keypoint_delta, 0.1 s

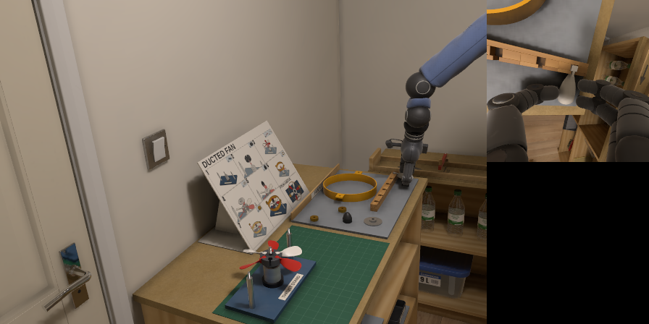R 515 685 1526, -1 95 32, 35 -30 89, 28, tips 0 -26 158, 15 25 160, -15 25 160. Base. Camera 705, -3 35 94, 100 10 0

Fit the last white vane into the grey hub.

R494500490515493528508491509t500503500i500496500m500496500 B500500500
